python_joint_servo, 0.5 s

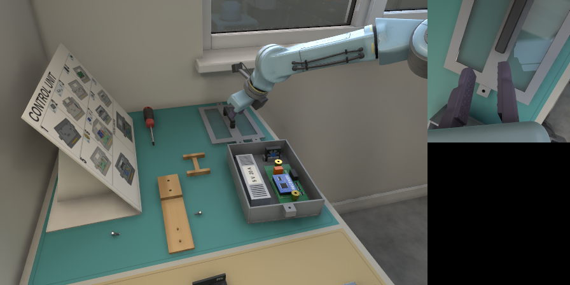R joints 77 69 45 56 134 -49 41, 462 -665 78, 28 -42 -87, -84 -54 -1, 28. Torso joints 515. Base. Camera 738 65 495, -22 -80 -57, -97 26 1
arm.servo_j([1.337, 1.198, 0.792, 0.979, 2.340, -0.859, 0.716])
arm.gripper.move(0.028)
torso.move(0.515)
base.move(0.000, 0.000, 0.000)

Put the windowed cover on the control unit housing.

arm.servo_j([1.141, 1.226, 0.453, 0.802, 2.215, -0.815, 1.302])
